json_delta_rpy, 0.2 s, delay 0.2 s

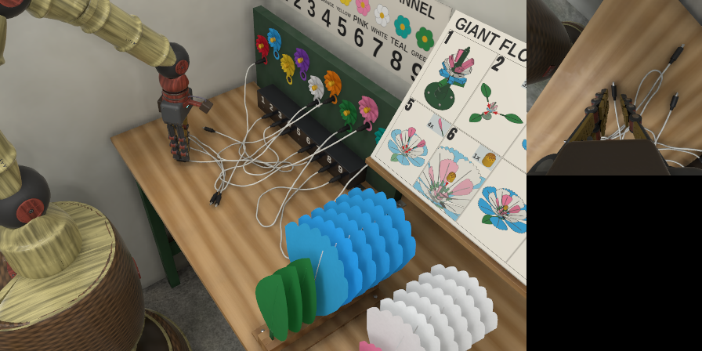R 429 151 47, -5 3 -100, 69 72 -1, 24. Camera 179 -831 919, 32 63 -71, 88 -48 -4

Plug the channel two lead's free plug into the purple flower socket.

{"arm": {"position": {"x": 0.7, "y": -0.4, "z": -11.1}, "rotation": {"roll": 0.0, "pitch": 0.0, "yaw": 0.2}}}
